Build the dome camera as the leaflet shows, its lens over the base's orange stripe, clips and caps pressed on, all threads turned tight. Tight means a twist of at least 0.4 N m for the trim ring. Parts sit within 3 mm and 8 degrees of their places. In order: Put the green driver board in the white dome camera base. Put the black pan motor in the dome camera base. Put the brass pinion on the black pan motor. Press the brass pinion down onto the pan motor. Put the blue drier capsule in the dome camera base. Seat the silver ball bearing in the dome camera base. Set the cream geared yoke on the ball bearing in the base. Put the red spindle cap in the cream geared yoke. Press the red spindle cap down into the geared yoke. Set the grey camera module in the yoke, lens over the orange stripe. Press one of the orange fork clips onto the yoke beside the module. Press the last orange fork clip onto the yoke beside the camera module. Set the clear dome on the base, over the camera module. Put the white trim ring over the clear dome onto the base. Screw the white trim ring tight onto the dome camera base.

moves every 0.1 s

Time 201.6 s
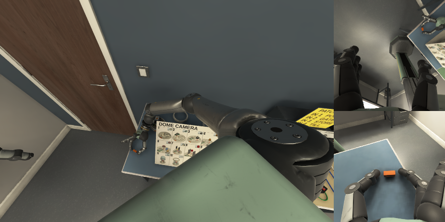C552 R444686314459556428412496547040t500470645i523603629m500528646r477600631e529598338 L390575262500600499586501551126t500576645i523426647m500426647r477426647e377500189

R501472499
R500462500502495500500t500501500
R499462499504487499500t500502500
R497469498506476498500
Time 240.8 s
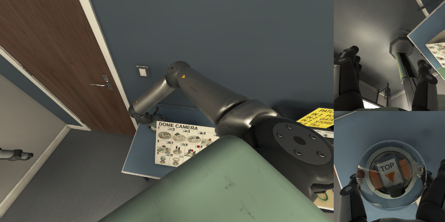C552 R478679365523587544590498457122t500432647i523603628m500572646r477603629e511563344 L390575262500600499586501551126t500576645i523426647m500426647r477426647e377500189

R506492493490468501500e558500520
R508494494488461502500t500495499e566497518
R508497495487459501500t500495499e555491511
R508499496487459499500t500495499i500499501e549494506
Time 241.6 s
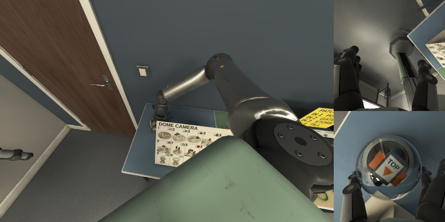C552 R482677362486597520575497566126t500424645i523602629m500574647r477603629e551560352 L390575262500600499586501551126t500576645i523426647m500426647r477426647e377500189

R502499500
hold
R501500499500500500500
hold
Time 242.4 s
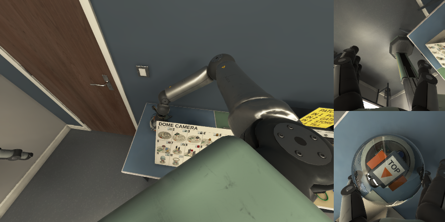C552 R482679362484597519570498571123t500429646i523602629m500569647r477603629e552561351 L390575262500600499586501551126t500576645i523426647m500426647r477426647e377500189

Rt500503499m500496499
Rt500498500m500496500
Rt500498500m500495500
Rm500495500
Rm500495500
Rt500504501m500496501
Rt500512503i500496503m500484503r500496503
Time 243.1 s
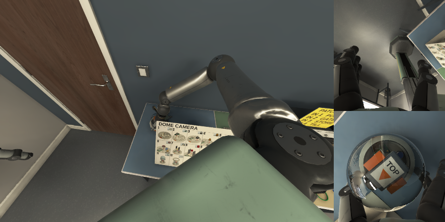C552 R482680363484597519570498571117t500428645i523602629m500563646r477603629e552561351 L390575262500600499586501551126t500576645i523426647m500426647r477426647e377500189

Rt500521504i500494505m500470502r500494505
Rt500525504i500494505m500462500r500494505
Ri500494505m500462500r500494505
Rt500525503i500494505m500460499r500494505
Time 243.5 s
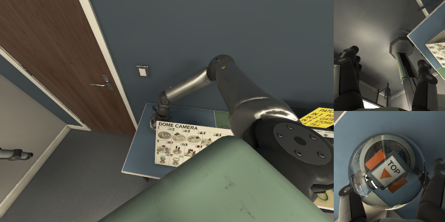C552 R482680363484597519570497571112t500432646i523595635m500561647r477596635e551561352 L390575262500600499586501551126t500576645i523426647m500426647r477426647e377500189

Rt500524503i500493505r500493505
Ri500493504r500493504
Ri500493504r500494504
R501501500i500493504r500493504
Ri500493504r500493504
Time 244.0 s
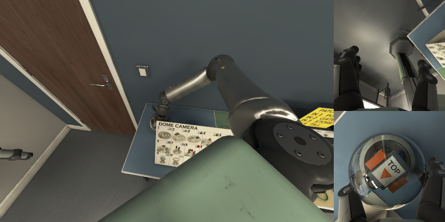C552 R482680363485597519570497571112t500432646i523586641m500561647r477587641e551561352 L390575262500600499586501551126t500576645i523426647m500426647r477426647e377500189

R501502500i500493504r500495503
R501503500r500496502
R501504500
R501505500
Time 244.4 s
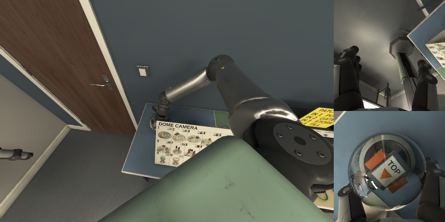C552 R482680363485597520570497571112t500432645i523580645m500561647r477581644e551561352 L390575262500600499586501551126t500576645i523426647m500426647r477426647e377500190

R500506499499506501500
R498505498499517501500i500499500m500461499r500498501
R496505497499529501500
R494505497499538500500
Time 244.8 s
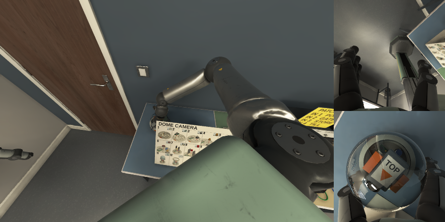C552 R481681362489597522585498553112t500432645i523579645m500562647r477580645e548564352 L390575262500600499586501551126t500576645i523426647m500426647r477426647e376500190

R493504498500543500500i500499500
R493504499500544500500
R493504501500545500500
R493504503501545500500
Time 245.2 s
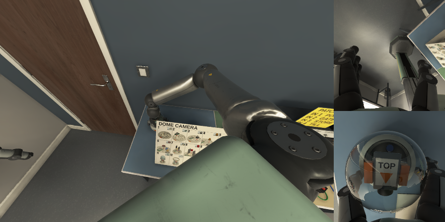C552 R479681361504597523600498490112t500432645i523578645m500562646r477579645e537570351 L390575262500600499586501551126t500576645i523426647m500426647r477426647e377500190

R494504504501544500500e471514492
R495504506501545500500e472510492
R496504507500545501500e470502493
R497504508501545501500e471498493
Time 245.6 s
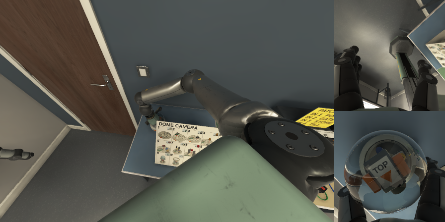C552 R476681363518597516573498431112t500432645i523578645m500562646r477579645e525574348 L390575262500600499586501551126t500576645i523426647m500426647r477426647e377500190

R499504509501545500500e474501492
R500504510501545500500e478504492
R502504510501544500500e483505492
R504504510501545500500e484502493
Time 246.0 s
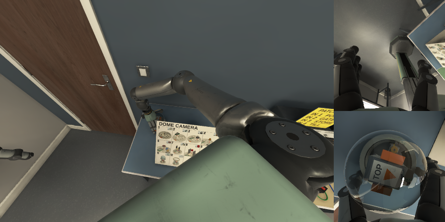C552 R474681365525597501515497401112t500433646i523578645m500563646r477579645e516574345 L390575262500600499586501551126t500576645i523426647m500426647r477426647e377500190

R506504510501545501500e489499496
R507504509502544500500e494502496
R509504508502544500500
R510504507501545500500
